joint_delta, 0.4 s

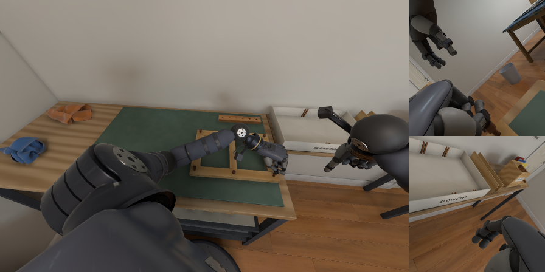R joints 77 22 -71 101 42 -107 85, 569 -65 171, 0 0 -100, 94 -34 0, 57, tips 15 10 124, 24 82 125, 7 83 125, -10 41 66, -22 39 59. L joints 25 29 -29 99 84 -57 -49, 520 48 50, 16 -47 -87, -27 82 -50, 0, tips 34 -64 103, 21 -42 64, 6 -40 64, -10 -38 58, -22 -37 54. Torso joints 650. Base. Camera 107 56 561, 49 48 -73, 70 -71 0

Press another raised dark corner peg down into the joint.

R500500500500500500500499t500500500i500500500m500500500r500500500l500500499 L499497499492503500492500t500499499i500500500m500501501r500500500l500500500 B500500500
